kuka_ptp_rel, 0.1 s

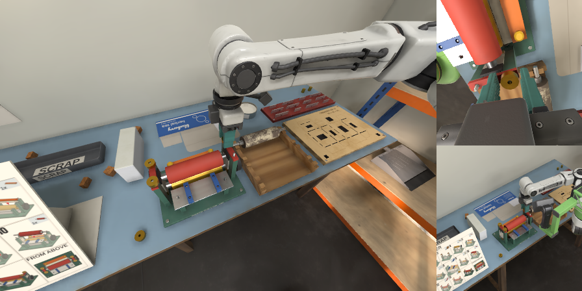R joints 53 96 -90 127 95 -87 -6, 771 15 160, -1 0 -100, 98 -18 -1, 34. Torso joints 361. Base. Head -25 50. Camera 512 162 478, 58 -27 -76, -43 -91 0

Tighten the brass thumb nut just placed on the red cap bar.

PTP_REL {A1 0.16, A2 -0.62, A3 0.46, A4 0.38, A5 -0.67, A6 -0.68, A7 -11.84}
